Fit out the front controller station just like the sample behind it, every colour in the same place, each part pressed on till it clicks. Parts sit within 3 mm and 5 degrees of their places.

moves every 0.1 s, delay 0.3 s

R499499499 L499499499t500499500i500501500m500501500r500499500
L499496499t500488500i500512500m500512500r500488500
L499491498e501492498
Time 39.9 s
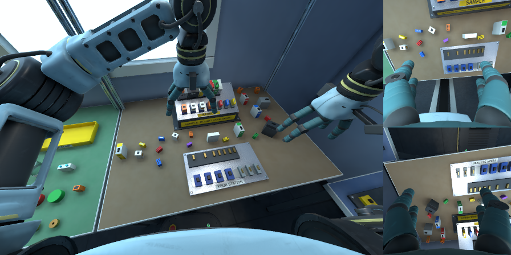C551 R582572303500600500400500494112t519434631i519566631m481566631r481434631e625550250 L500563321500600500600500506112t519566631i519434631m481434631r481566631e431534298

L495490499500498500500t500489500i500511500m500511500r500489500e497487496
L488492501500496500500t500489500i500511500m500511500r500489500e490485494
L472500505500489500500t500490500i500511500m500511500r500489500e475483490
L452509510500481500500t500496501i500506501m500506501r500493501e458485485
L434522514500474500500t500487500i500521500m500521500r500479500e444497482
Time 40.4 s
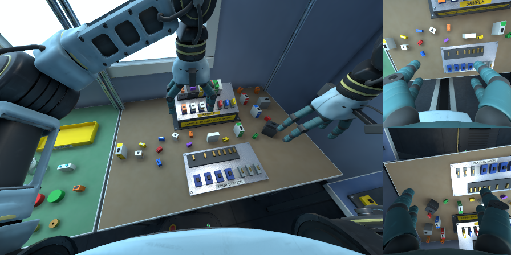C551 R582572303500600500400500494112t519434631i519566631m481566631r481434631e625549250 L498561321500600500600500508089t519552631i519447631m481447631r481553631e430531297

L424536516500470499500t500498500i500503500m500503500r500497500
L421546516500469500500t500487498i500518498m500518498r500482498
L421552516500468500500t500504499i500494499m500494499r500506499
L421554516500468501500
L421555516500468501500
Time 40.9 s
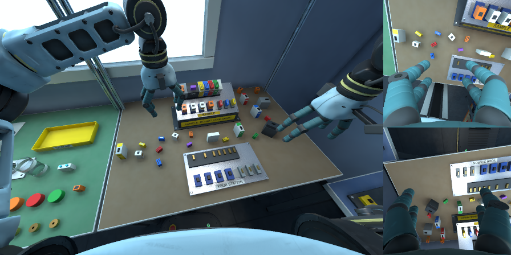C551 R582572304500600500400500494112t519434631i519566631m481566631r481434631e625550250 L472572327501600500590499543062t519540632i519462632m481462632r481538632e407532289

L421555516500468501500
L421555517500468501500
L422551517500469501500
L425545516501470501500
L439532513501476501500
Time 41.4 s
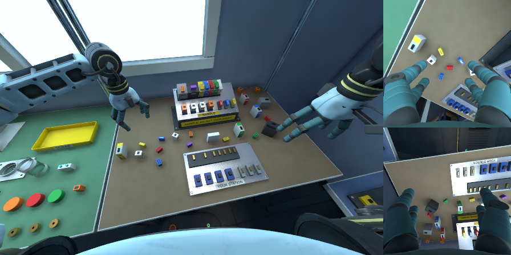C551 R582572304499600500400499494112t519434631i519566631m481566631r481434631e625550250 L439596335501600499559500580071t519544631i519457631m481457631r481543631e389544277

L458518508501483501500
L477507505501491501500
hold
hold
hold
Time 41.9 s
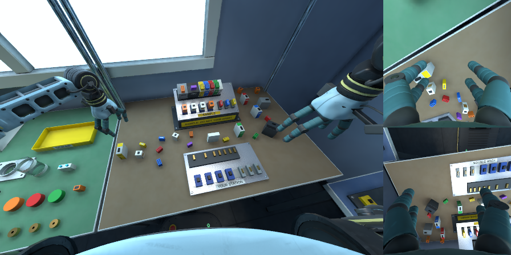C551 R582572304500600500400500494112t519434631i519566631m481566631r481434631e626550250 L415609341501600500530500595072t519544631i519456631m481456631r481543631e384549271

L500499499
hold
hold
L500499498
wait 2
L500499499
hold
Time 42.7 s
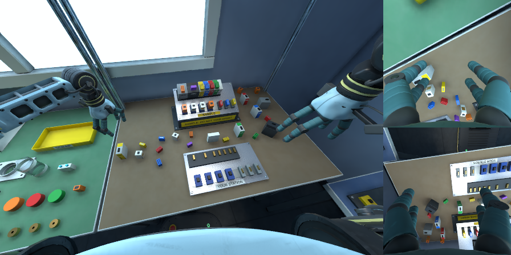C551 R582572304500600500400500494112t519434631i519566631m481566631r481434631e625550250 L414609341500600500529500596072t519544631i519456631m481456631r481543631e383549271

hold
B500499501
B501493507
B504482518
B507470531
R505502500 B510459542
B513450552
B515444559
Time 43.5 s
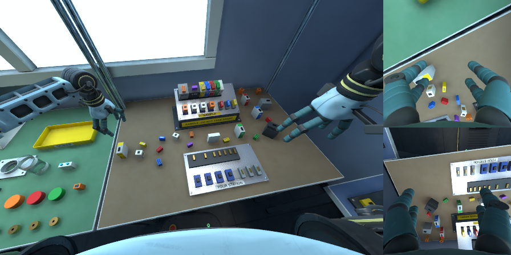C551 R582572304500600500400500494112t519434631i519566631m481566631r481434631e629550252 L415609341501600500529499596072t519544631i519456631m481456631r481543631e386549270

B516440563
B516438564
B516439563
B515443560
B514448554
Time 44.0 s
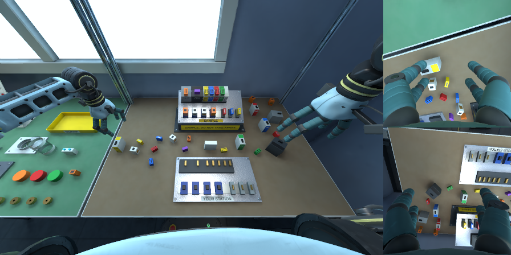C551 R582572304500600500400500494112t519434631i519566631m481566631r481434631e628550254 L414609341500600500529500596072t519544631i519456631m481456631r481543631e385549269

B511456545
B508467535
B505479523
B502490511
hold
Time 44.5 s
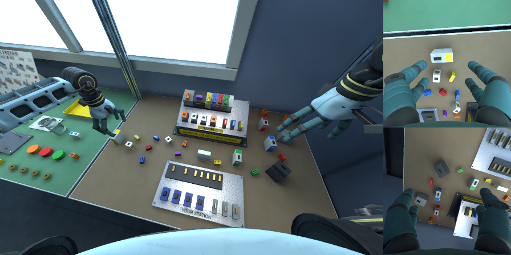C551 R581573303499600500400499494112t519434631i519566631m481566631r481434631e625550251 L414609341500600500529500596072t519544631i519456631m481456631r481543631e383549269

hold
hold
hold
hold
hold
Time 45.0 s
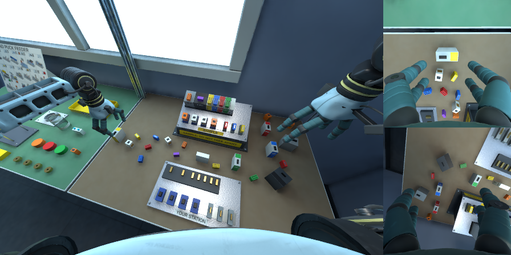C551 R582572303500600500400500494112t519434631i519566631m481566631r481434631e626550250 L414609341500600500529500596072t519544631i519456631m481456631r481543631e384549271

R499501500500498500500
R499504502500495501500
R499507504500492501500
R499510506500489502500e500502503
R498512508500486502500
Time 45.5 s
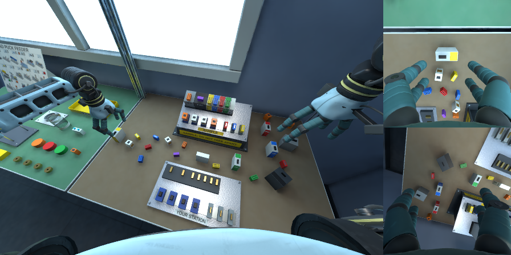C551 R582573304500600500400500492112t519434631i519566631m481566631r481434631e625550250 L414609341500600500529500596072t519544631i519456631m481456631r481543631e383549271

R498515510501483502500
R498518511501481502500e499493500
R498520512501479502500
R499522513501477501500e497524513
R499523513501475501500
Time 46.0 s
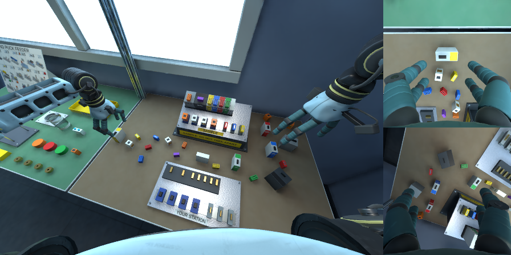C551 R581579307497600499404497473112t519434631i519566631m481566631r481434631e625550250 L414610341500600500529500596072t519544631i519456631m481456631r481543631e383550271

R498525514502473501500
R499527514502472500500e499501506
R501527512502473500500e502487500
R503526510502473499500
R504526508502474499500
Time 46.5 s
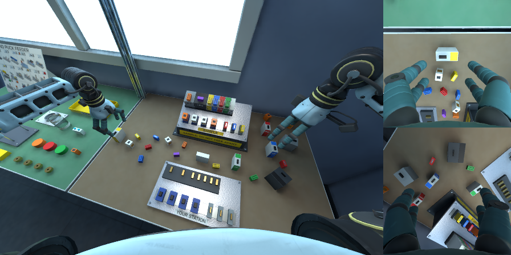C551 R581589314495600499420495441112t519434631i519566631m481566631r481434631e624557254 L414609341500600500529500596072t519544631i519456631m481456631r481543631e383549271

R506525508502475499500
R506524507502477499500
R507521505502479498500e501499501
R506519503502482498500e501493501
R507515503502485498500e501492501
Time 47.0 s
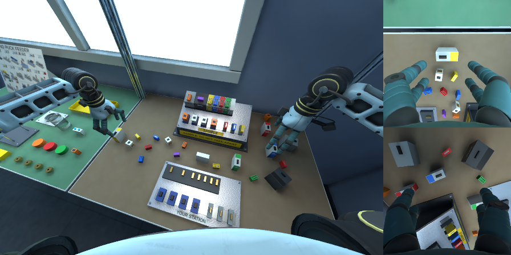C551 R583601318496600499449497414112t519434631i519566631m481566631r481434631e624556254 L414609341500600500529500596072t519544631i519456631m481456631r481543631e383550271

R505512502501487498500
R504509501501490499500e500498502
R503506500500494499500
hold
R501501499500499500500
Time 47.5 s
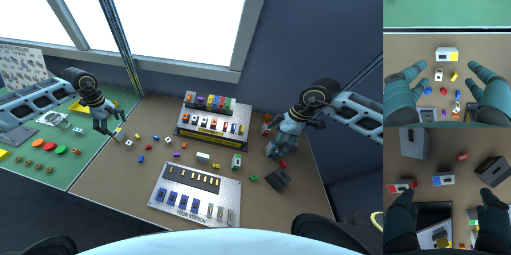C551 R585608320499600500472500404112t519434631i519566631m481566631r481434631e624554254 L414609341500600500529500596072t519544631i519456631m481456631r481543631e383550271

hold
hold
hold
hold
hold
R499499498
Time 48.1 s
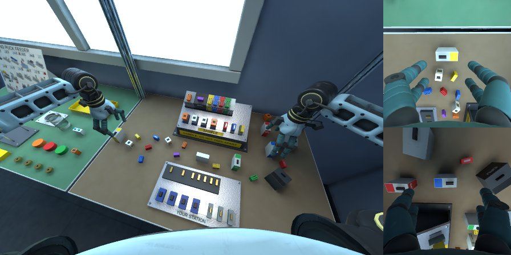C551 R586610321500600500476500403112t519434631i519566631m481566631r481434631e624554254 L414610341500600500529500596072t519544631i519456631m481456631r481543631e383550271

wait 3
R502499500t500508500i500492500m500492500r500508500 L500502499
R504502501500499500500t500512500i500488500m500488500r500512500 L500507499500499500500
R504511501t500511500 L500518499
R502522500t500511499i500489499m500489499r500511499 L500528499
R500533500t500511500i500489500m500489500r500511500 L500535499
R500539499501500499500t500502500i500497500m500497500r500503500 L500536499
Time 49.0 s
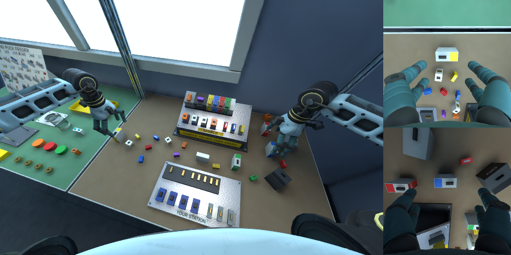C551 R587610321500600500477500403099t519443631i519558632m481558632r481442632e625554254 L414611341500600500529500596072t519544631i519456631m481456631r481543631e383550271

R500534499t500512500i500481500m500481500r500519500 L500527499
R500522499t500503500i500496500m500496500r500504500 L500517499
R500510499t500515499i500480499m500480499r500520499
Rt500498500i500504500m500504500r500496500
hold
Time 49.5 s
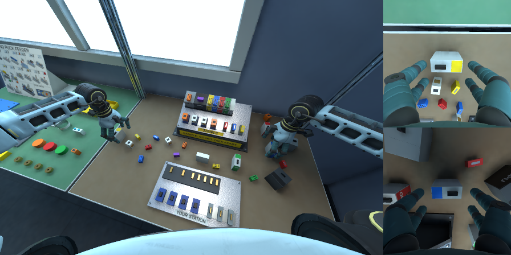C551 R587624321500600500477500403071t519456631i519543632m481543632r481457632e624557255 L414625341500600500528500596072t519544631i519456631m481456631r481543631e384555272

Ri500509500m500509500r500491500
L500500499
hold
hold
hold
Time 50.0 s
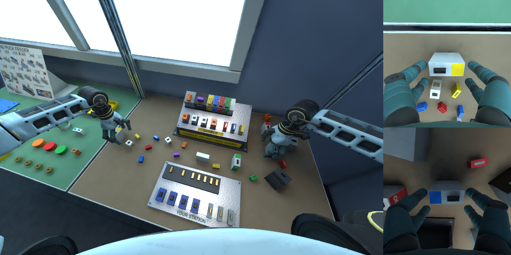C551 R587626321500600500477500403071t519456631i519543632m481543632r481457632e624557255 L414626341500600500528500596072t519544631i519456631m481456631r481543631e384555272

L499500499
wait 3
R499500499t500505500i500495500m500495500r500505500
Rt500511500i500489500m500489500r500511500
R499500500t500511500
R499499500t500511500i500489500m500489500r500511500
R499494499t500512500i500488500m500488500r500512500
R497486498t500500499i500500499m500488500r500512500
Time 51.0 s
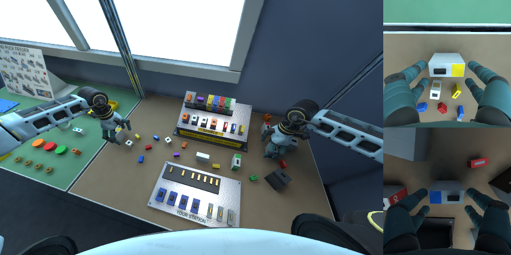C551 R587626321500600500477500403060t519463631i519538632m481538632r481462632e624557255 L414626341500600500528500596072t519544631i519456631m481456631r481543631e384555272

R487468494t500509498i500484497m500487497r500513497
R473453489t500519494i500468490m500476491r500524491
R453448481500501500500t500528490i500457482m500468483r500532483
R436454474i500458483m500474486r500526486
R425470470499502500500t500531489i500455480m500482490r500518490 L500500499
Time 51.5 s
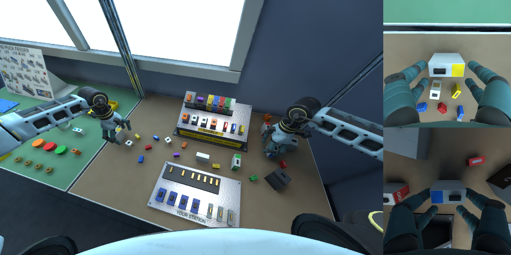C551 R584619320500600500477500403049t519468631i519534631m481522631r481478631e624556255 L414626341500600500528500596072t519544631i519456631m481456631r481543631e384555272

R421485469t500530490m500486493r500514493
R420495469499502501500e466531554
R419498468e459521558
R419499467500501501500e452506561
R419500467500501501500e444492562
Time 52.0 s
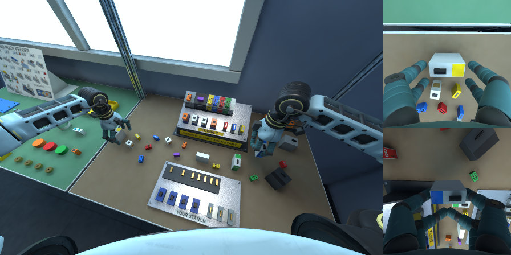C551 R556605310501600501475501403047t519470630i519533631m481505624r481495624e617565271 L414626341500600500528500596072t519544631i519456631m481456631r481543631e384555272

R420503467e435489558
R422508468499501500500e429485552
R431520471499501500500e432496538
R443531476500501501500e442507523
R463531483
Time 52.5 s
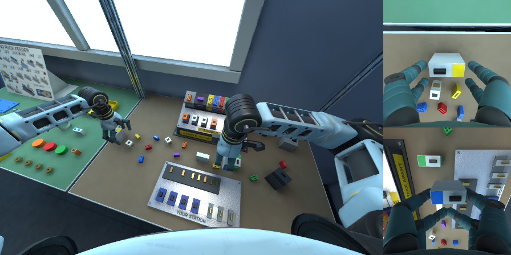C551 R521605297501600501473501404047t519470630i519533631m481505624r481495624e592564297 L414626341500600500528500596072t519544631i519456631m481456631r481543631e384555272

R482523490500501502500
R495513495
hold
hold
hold
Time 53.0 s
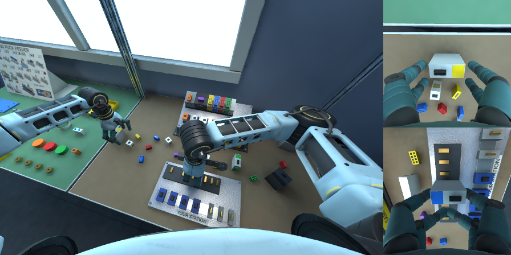C551 R502616289501600500471501404047t519470630i519533631m481505624r481495624e577567303 L414626341500600500528500596072t519544631i519456631m481456631r481543631e385555272

hold
R501501500499500501500
R502503501499500502500
R503507501499500502500
R503509501
R502511500
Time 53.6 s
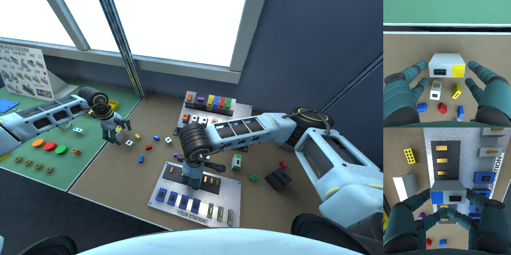C551 R502617289500600500471500404047t519470630i519533631m481505624r481495624e577568302 L414626341500600500528500596072t519544631i519456631m481456631r481543631e385555272

R500511499
R500511499
R501511499
hold
hold
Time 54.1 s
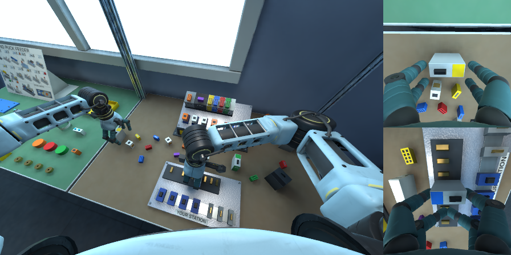C551 R502621290499600499471499404047t519470630i519533631m481505624r481495624e578570302 L414626341500600500528500596072t519544631i519456631m481456631r481543631e385555272

R500502499
R500498499
R500497499
hold
hold
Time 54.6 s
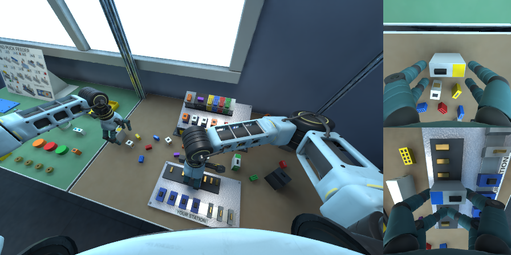C551 R502621290499600499471499404047t519470630i519533631m481505624r481495624e578570302 L414627341500600500528500596072t519544631i519456631m481456631r481543631e385555272

hold
hold
R500499499t500516496i500475494m500493496r500507496 L501499498t500488500i500512500m500512500r500488500
R500500499t500501500i500501500m500499500r500499500 L501498497
Rt500498500i500502500m500502500r500498500 Lt500488500i500512500m500512500r500488500
R500499499t500496500i500504500m500504501r500496501 L500498498t500488500i500512500m500512500r500488500
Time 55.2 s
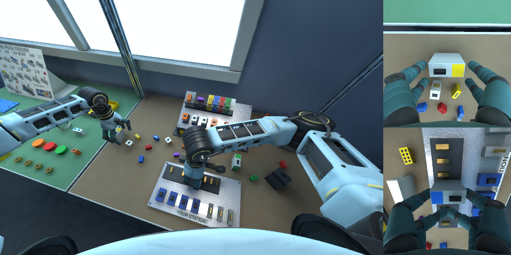C551 R502621290498600499471498404047t519470630i519533631m481505624r481495624e579570301 L414626341500600500528500596072t519544631i519456631m481456631r481543631e384555272

R501495499t500490500i500509500m500518504r500483504 L500495499t500499500i500501500
R502487499500499500500t500482500i500517499m500531505r500470505 L501490499t500491498i500516497m500514497r500486497
R507470502500495500500t500487500i500511499m500531505r500470505 L507476496t500481494i500533489m500526490r500475490
R514453507500488500500t500496501i500503500m500523503r500477503 L515463491t500473491i500543482m500533484r500467484
R529440517500474500500t500502500i500496500m500513501r500487501 L530451483
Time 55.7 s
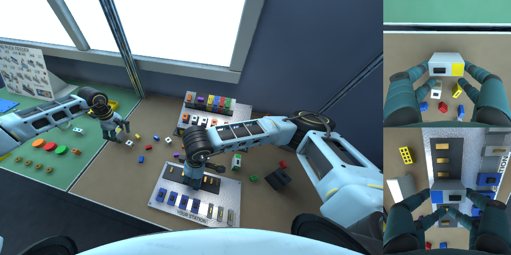C551 R502620290499600499471498404061t519463631i519540631m481514627r481485627e579569302 L414625340500600500528500596051t519532631i519465632m481473631r481527631e384555271

R544436526500460499500t500503500e540459490 L544449475t500470490i500546480m500517491r500483491
R556440533500450499500r500496500e551459480 L556457468m500514493r500486493e503486504
R562449536500445499500i500499500m500502500e551469472 L562469465i500545480e508486510
R563466537500442500500e549483467 L564482463
R564483537500442499500e542495466 L564493463
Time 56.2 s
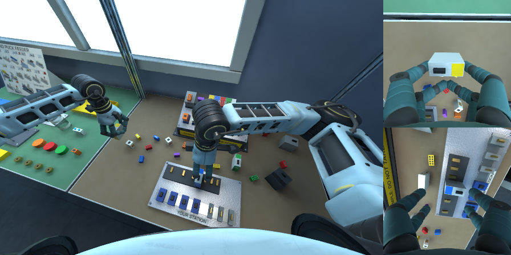C551 R513598296499600499505499400073t519456631i519545631m481542631r481458631e591555299 L425608334500600501528499596047t519530630i519467631m481495624r481505624e383549270

R564494537501442499500 L564498463
R564498538501442499500 L564500463
R564500538501442500500 L564500463
R564500537501442500500 L564500463
R564501537502442500500 L564499463
